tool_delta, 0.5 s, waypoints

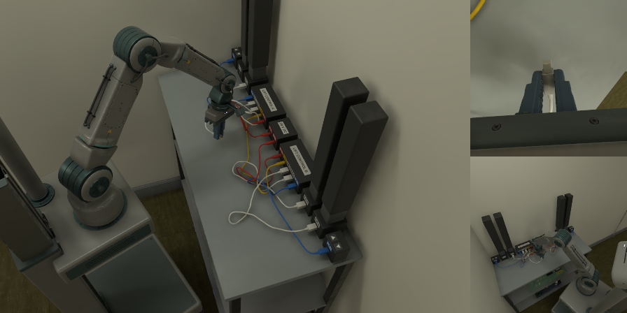R -60 1106 984, -9 98 -18, -60 -19 -78, 13. Base. Camera 1168, 0 78 62, 100 0 0

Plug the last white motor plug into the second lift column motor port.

R399449486478530407488 B500500500
